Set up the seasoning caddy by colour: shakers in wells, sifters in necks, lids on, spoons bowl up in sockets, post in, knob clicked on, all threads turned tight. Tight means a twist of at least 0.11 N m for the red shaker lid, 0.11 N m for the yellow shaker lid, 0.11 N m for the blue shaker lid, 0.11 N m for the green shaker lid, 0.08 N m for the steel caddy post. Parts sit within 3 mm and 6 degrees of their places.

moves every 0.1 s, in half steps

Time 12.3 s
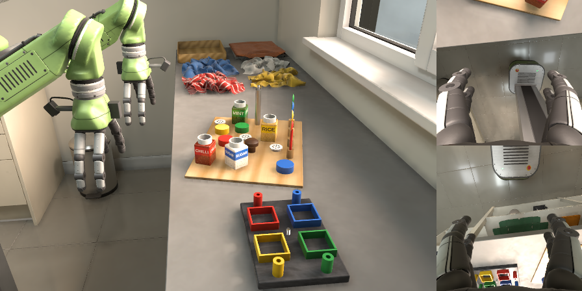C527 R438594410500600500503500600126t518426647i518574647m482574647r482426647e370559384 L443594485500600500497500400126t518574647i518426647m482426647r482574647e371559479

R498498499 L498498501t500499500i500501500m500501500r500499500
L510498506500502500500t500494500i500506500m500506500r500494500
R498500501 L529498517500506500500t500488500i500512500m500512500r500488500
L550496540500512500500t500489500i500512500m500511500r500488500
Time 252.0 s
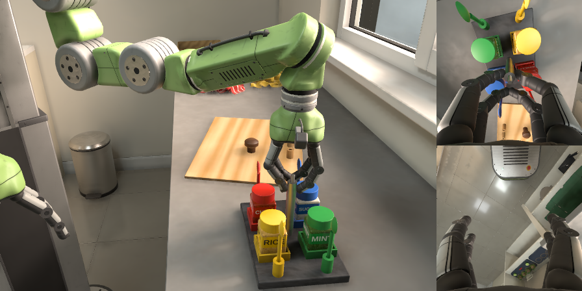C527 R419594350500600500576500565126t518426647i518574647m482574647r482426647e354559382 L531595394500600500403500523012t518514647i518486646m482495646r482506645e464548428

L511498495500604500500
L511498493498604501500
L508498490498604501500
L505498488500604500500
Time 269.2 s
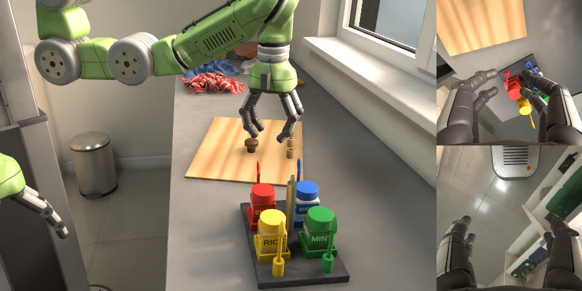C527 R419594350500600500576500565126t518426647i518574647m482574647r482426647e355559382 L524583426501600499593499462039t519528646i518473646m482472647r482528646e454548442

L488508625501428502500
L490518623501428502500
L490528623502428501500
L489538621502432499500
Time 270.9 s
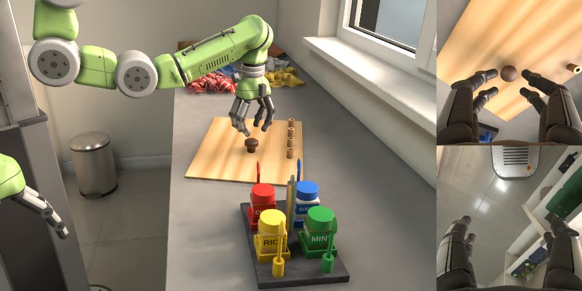C527 R419594350500600500576500565126t518426647i518574647m482574647r482426647e355559382 L519609482500600500585500553039t519528646i518472646m482472647r482528646e448562459

L498542499
L498538499t500498500i500503500m500503500r500497500
L496530499t500495500i500505500m500505500r500495500
L496518499
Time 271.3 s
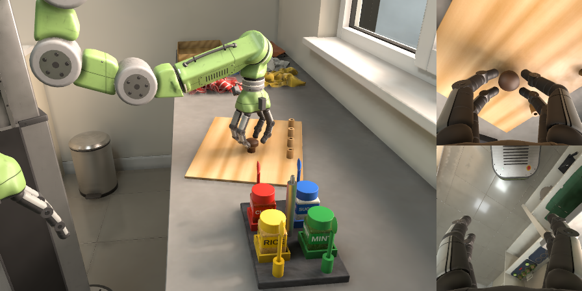C527 R419594350500600500576500565126t518426647i518574647m482574647r482426647e355559382 L520617482500600500585500553035t519526646i518475646m482474647r482526646e447566459

L496508501t500495500i500505500m500505500r500495500
Lt500495500i500505500m500505500r500495500
Lt500495500i500505500m500505500r500495500
Lt500495500i500505500m500505500r500495500
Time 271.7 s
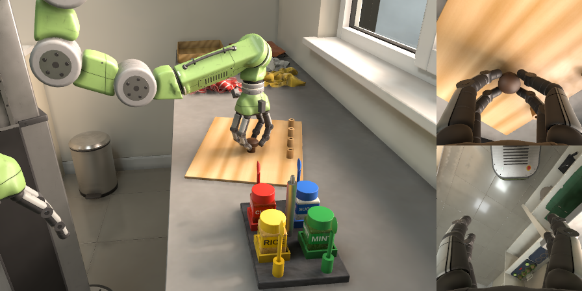C527 R419594350500600500576500565126t518426647i518574647m482574647r482426647e355559382 L519618482500600500585500553023t519520646i518480647m482480647r482520647e447567459

Lt500495500i500505500m500502500r500495500
Lt500498499i500504498m500505498r500496498
Lt500494497i500511496m500511496r500490496
Lt500490495i500517493m500517493r500484493
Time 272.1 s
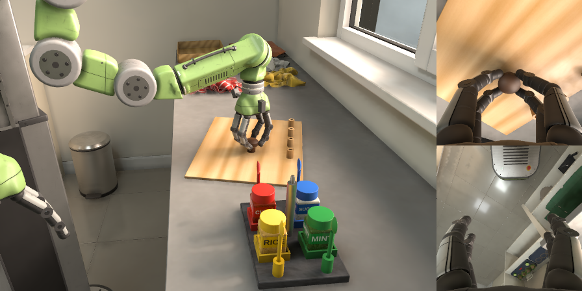C527 R419594350500600500576500565126t518426647i518574647m482574647r482426647e355559382 L519618482500600500585500553019t519518646i518482646m482482646r482519646e447567459

L497496497
Re500498500 L500482484i500515494e501510496
L503468464m500514495
L506454432t499491497
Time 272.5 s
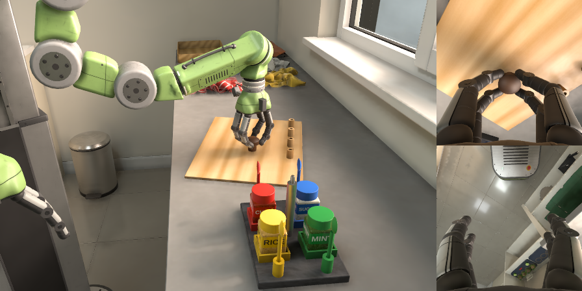C527 R419594350500600500576500565126t518426647i518574647m482574647r482426647e355559382 L520615478500600500585500553017t519517645i518483646m482483646r482518646e447567458

L509446402
L509446388
L509446381
L512444377
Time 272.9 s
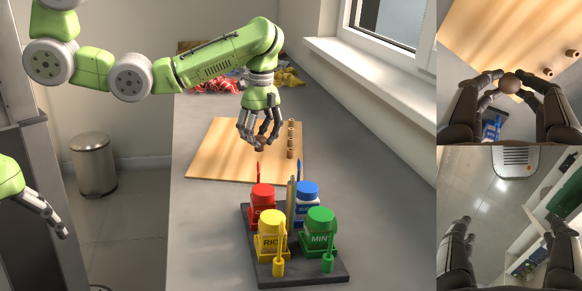C527 R419594350500600500576500565126t518426647i518574647m482574647r482426647e355559382 L522604455500600501585500553017t519517646i518483646m482483646r482518646e448560452

L512446377
L512446377
L512446377
L512446377
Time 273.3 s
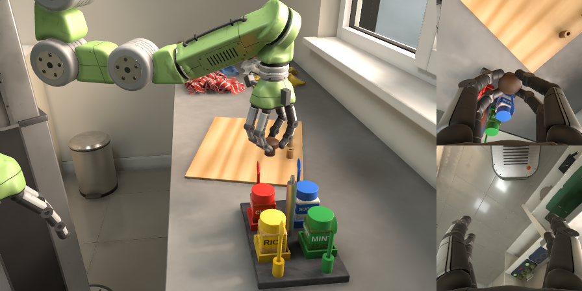C527 R419594350500600500576500565126t518426647i518574647m482574647r482426647e355559382 L526592428500600501585500553017t519517646i518483646m482483646r482518646e453550443

L511446379
L511446381
L509452388
L507464403
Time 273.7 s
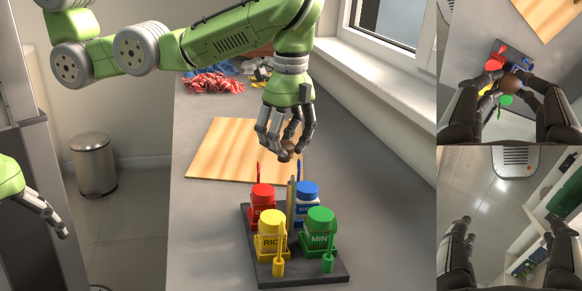C527 R419594350500600500576500565126t518426647i518574647m482574647r482426647e354559382 L529582402499600501585500553017t519517646i518483646m482483646r482518646e461540432

L506476424
L503490451
L501502473
L499506490
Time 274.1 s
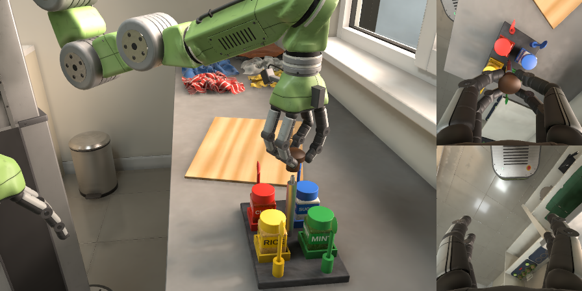C527 R419594350500600500576500565126t518426647i518574647m482574647r482426647e354559382 L530580390499600500585500553017t519517646i518483646m482483646r482518646e465536426

hold
hold
hold
L498500501
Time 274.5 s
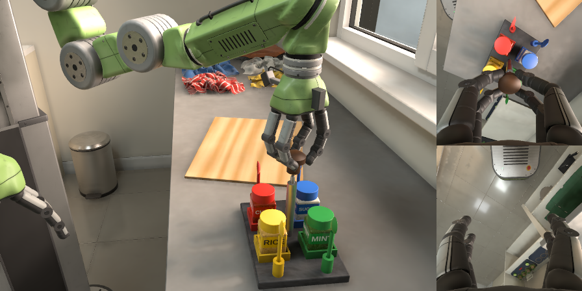C527 R419594350500600500576500565126t518426647i518574647m482574647r482426647e354559382 L530580389500600500585500553017t519517646i518483646m482483646r482518646e465537426

L498504501
L496506501
L496508501
L498508501
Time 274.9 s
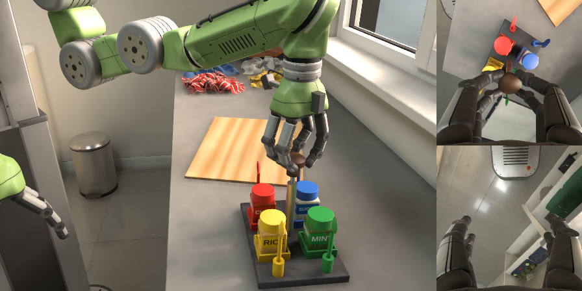C527 R419594350500600500576500565126t518426647i518574647m482574647r482426647e354559382 L530582389500600500585500553017t519517646i518483646m482483646r482518646e465538426

L498508501
L496508501
L496508501
L498508501
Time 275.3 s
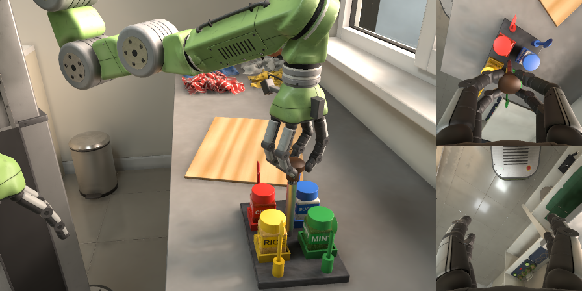C527 R419594350500600500576500565126t518426647i518574647m482574647r482426647e354559382 L530584389500600500585500553017t519517646i518483646m482483646r482518646e464539426

L498508501
L496506501
hold
hold
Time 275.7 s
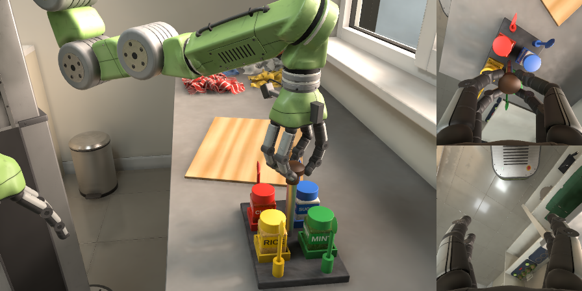C527 R419594350500600500576500565126t518426647i518574647m482574647r482426647e354559382 L530586389500600500585500553017t519517646i518483646m482483646r482518646e464540426

L498498501
hold
L498500501t499485494i500522490m500522491r500477490
L498504501t499482492i500526487m500526488r500473487
L496506501
L496510501
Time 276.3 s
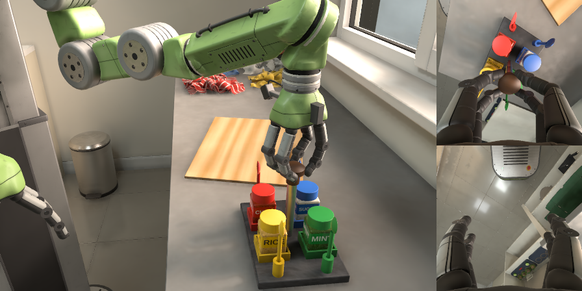C527 R419594350500600500576500565126t518426647i518574647m482574647r482426647e354559382 L530586389500600500585500553016t519516645i518484645m482483645r482517645e464541426

L498514501
L498518501
L496520501
hold
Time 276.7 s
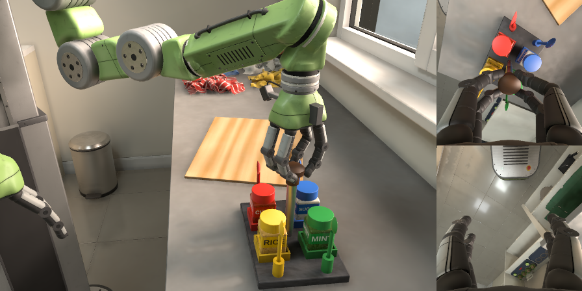C527 R419594350500600500576500565126t518426647i518574647m482574647r482426647e355559382 L530586389501600500585500553015t519516645i518484645m482484645r482517645e464541426

L498520501
hold
hold
L498508501t499486494i500522490m500523490r500477490
L498500501501506502500t499487495i500520492m500520492r500479492
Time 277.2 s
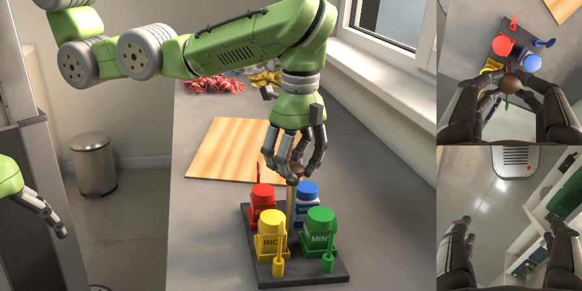C527 R419594350500600500576500565126t518426647i518574647m482574647r482426647e355559382 L530586389500600500585500553015t519516645i518484645m482484645r482517645e465541426

L498500501500538500500t499488496i500518493m500518493r500481493
L496500501500574500500t499489496i500517493m500517493r500482493
L496500501500592500500t499490496i500517493r500483493
L498500501500592500500t499491496m500514494r500483493
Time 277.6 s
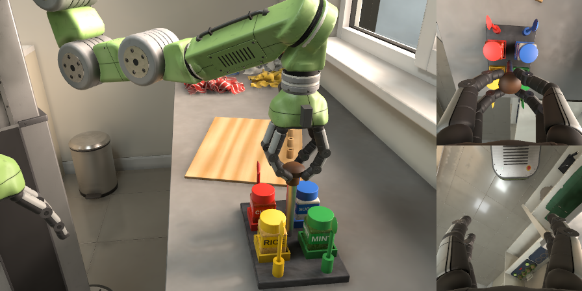C527 R419594350500600500576500565126t518426647i518574647m482574647r482426647e355559382 L530586389500600500600500503013t522513645i518484645m482486645r482518646e465543426

L499500502500580500500t497493497i500516494r500484494
L500498500500562500500m500513495r500483494e500500500
L500498500500536500500
Lt496499499i500513495m500513495
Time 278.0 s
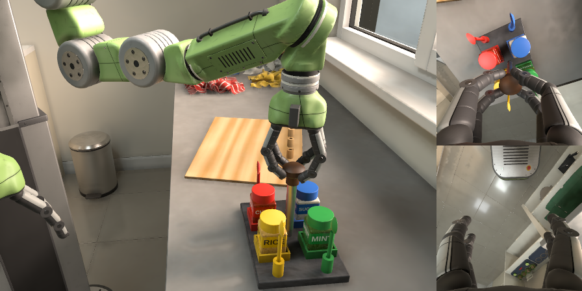C527 R419594350500600500576500565126t518426647i518574647m482574647r482426647e355559382 L530587390500600500595500468006t522509643i518486645m482485645r482520646e465544426

Li500512495r500482494
hold
Lt497499499m500513496r500483494
Lt497502500i500507497m500508497r500487496
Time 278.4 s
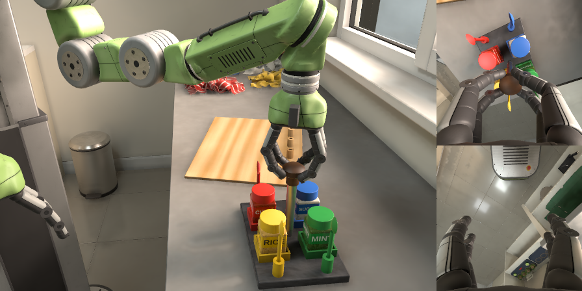C527 R419594350500600500576500565126t518426647i518574647m482574647r482426647e355559382 L530586390500600500595500468007t522509644i518486645m482484645r482520646e465544426

L499496498t497507502i500499500m500501500r500496499
Lt497512502i500493501m500495501r500501500
L499496498t497510503i500494502
L498490499t497512501i500489501m500491501r500507500
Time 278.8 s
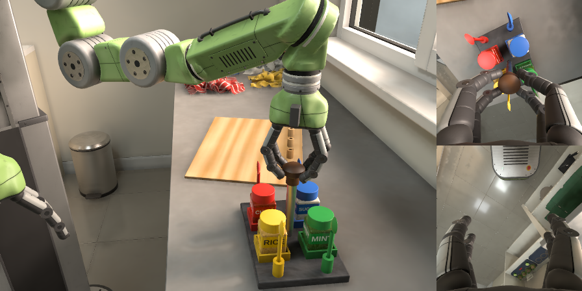C527 R419594350500600500576500565126t518426647i518574647m482574647r482426647e355559382 L530586389500600500594500467024t519520646i518480646m482480646r482521646e465544426

L496482501i500490501m500491501
L496470501t499505500m500494500r500505500
Re502502499 L497460505t501500500i500498500m500498500r500501500e500464500
L496464518t501499500i500502500m500501500
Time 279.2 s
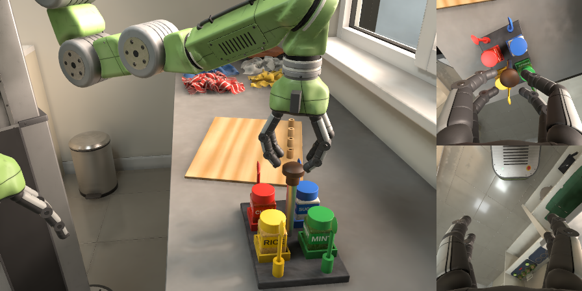C527 R419594350500600500576500565126t518426647i518574647m482574647r482426647e354559382 L530579390500600500594500467039t518527647i518472647m482473647r482526646e465539426

L497472534t500503500i500498500m500497500r500504500
L497486565t500506500i500495500m500494500r500507500
L498492592t500506500
L498498606
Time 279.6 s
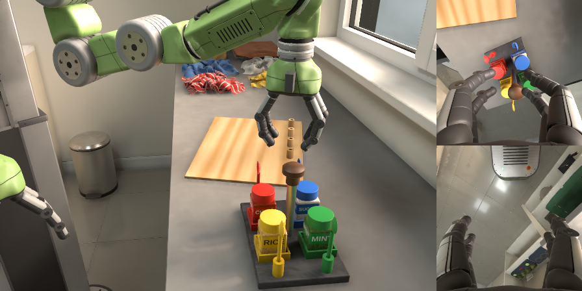C527 R419594350500600500576500565126t518426647i518574647m482574647r482426647e354559382 L530577405500600500594500467048t519532647i518468647m482468647r482532646e462538432

L496498609
L497498594
L497498573e493512527
L497498551e498512517
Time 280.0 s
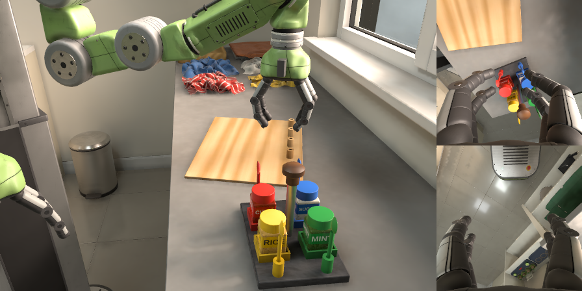C527 R419594350500600500576500565126t518426647i518574647m482574647r482426647e355559382 L530577424500600499594500467049t519533647i518467647m482467647r482533646e459540441

L496500530
L498498515
hold
hold
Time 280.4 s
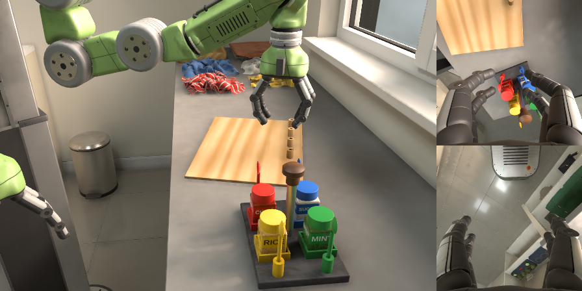C527 R419594350500600500576500565126t518426647i518574647m482574647r482426647e355559382 L530577427500600500594500467049t519533647i518467647m482467647r482533646e459541442

hold
hold
hold
hold
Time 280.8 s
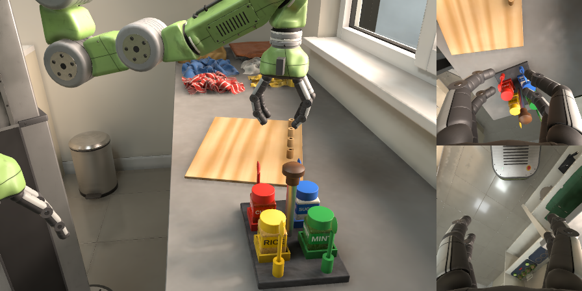C527 R419594350500600500576500565126t518426647i518574647m482574647r482426647e355559382 L530577427500600500594500467049t519533647i518467647m482467647r482533646e459541442

hold
hold
hold
hold
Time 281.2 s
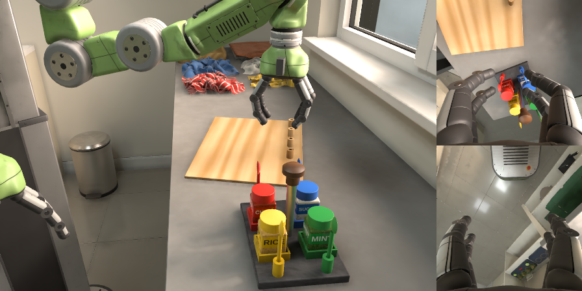C527 R419594350500600500576500565126t518426647i518574647m482574647r482426647e355559382 L530577427500600500594500467049t519533647i518467647m482467647r482533646e459541442

done
